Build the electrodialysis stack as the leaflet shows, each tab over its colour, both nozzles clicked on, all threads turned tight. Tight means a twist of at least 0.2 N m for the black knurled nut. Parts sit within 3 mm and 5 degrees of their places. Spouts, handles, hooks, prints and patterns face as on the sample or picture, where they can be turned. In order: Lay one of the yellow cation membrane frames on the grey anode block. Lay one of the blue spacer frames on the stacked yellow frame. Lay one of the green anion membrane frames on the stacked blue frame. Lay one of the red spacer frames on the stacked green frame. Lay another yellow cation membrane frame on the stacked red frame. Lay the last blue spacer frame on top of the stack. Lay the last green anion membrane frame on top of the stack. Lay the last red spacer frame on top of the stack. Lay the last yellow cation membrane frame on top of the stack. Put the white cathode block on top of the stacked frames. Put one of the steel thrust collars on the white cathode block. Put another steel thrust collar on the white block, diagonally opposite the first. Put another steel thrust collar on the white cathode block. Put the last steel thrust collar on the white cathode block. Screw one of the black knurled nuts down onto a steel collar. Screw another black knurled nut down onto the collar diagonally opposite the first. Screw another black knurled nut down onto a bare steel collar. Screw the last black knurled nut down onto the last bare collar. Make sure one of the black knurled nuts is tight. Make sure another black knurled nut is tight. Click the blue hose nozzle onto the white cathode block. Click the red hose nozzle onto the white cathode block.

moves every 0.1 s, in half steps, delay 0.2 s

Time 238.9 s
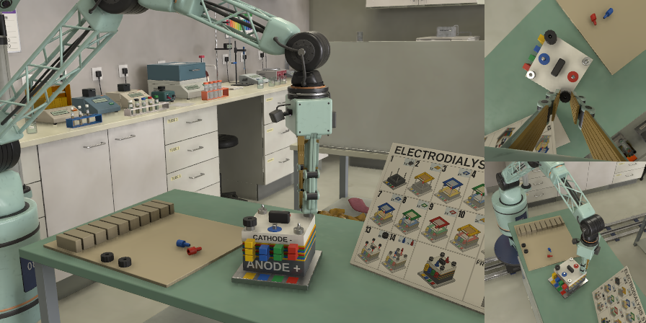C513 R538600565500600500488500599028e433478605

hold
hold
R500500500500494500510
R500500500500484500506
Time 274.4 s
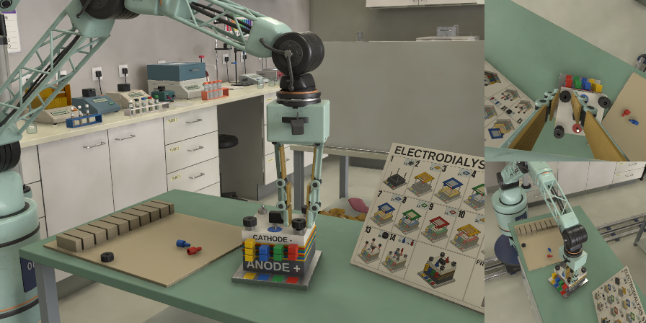C513 R530599539500600500402500519035e430481591

R500500500500420500500
R500500500500420500500
R500500500500420500500
R500500500500418500500
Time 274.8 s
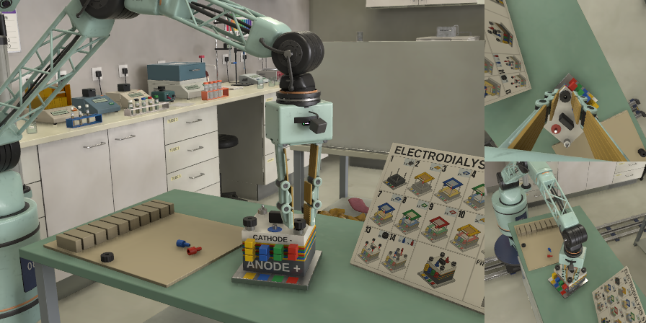C513 R530599539500600500408500462035e430480591

R500500500500418500500
R500500500500420500500
R500500500500420500500
R500500500500420500500
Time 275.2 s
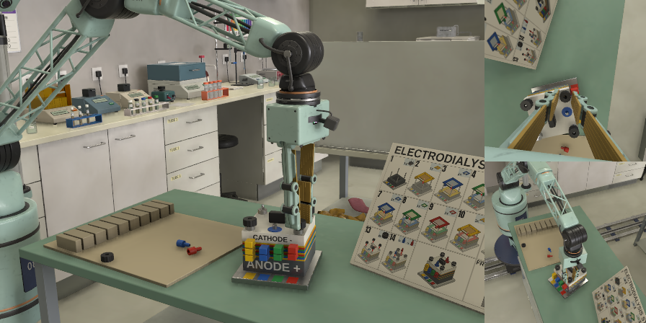C513 R530599539500600500444500417035e430480591

R500500500500420500500
R500500500500418500500
R500500500500418500500
R500500500500420500500
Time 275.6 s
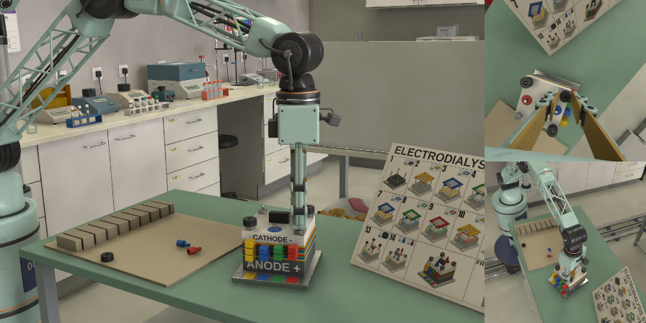C513 R530599539500600500499500400035e430480591

R500500500500420500500
R500500500500420500500
R500500500500420500500
R500500500500420500500
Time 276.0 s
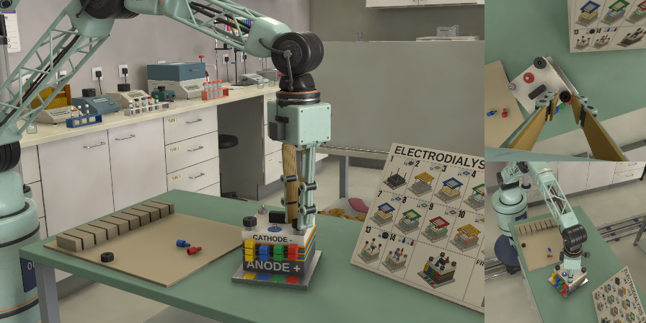C513 R530599539500600500554500416035e430480591

R500500500500418500500
R500500500500418500500
R500500500500420500500
R500500500500420500500
